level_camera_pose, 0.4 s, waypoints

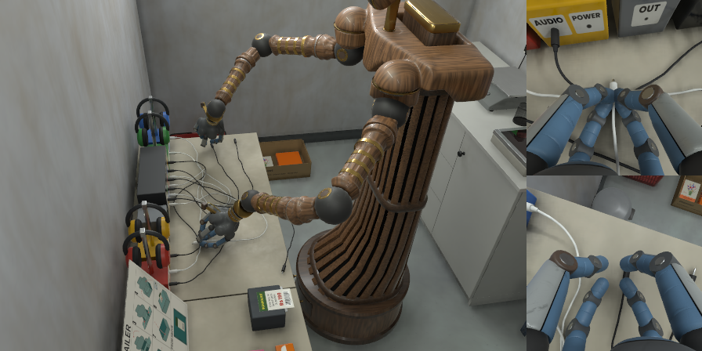R -263 1322 1900, -24 87 44, 91 36 -21, 31, tips 0 -25 179, 25 0 179, 0 25 179, -25 0 179. L -227 1351 1258, -70 72 0, -51 -49 71, 2, tips 0 9 177, 9 0 176, 3 -12 178, -12 3 178. Base. Camera 1381, 0 63 77, 100 -1 0
R434831725476587544591536479031t500500500i500500500m500500500r500500500 L443838565430572500449451571002t500500500i500500500m500500500r500500500 B500500500

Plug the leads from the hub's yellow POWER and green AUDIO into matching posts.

R438835730485587548586535463031 L445831562431572495444451567000t500493496i491500494m497513492r514498492
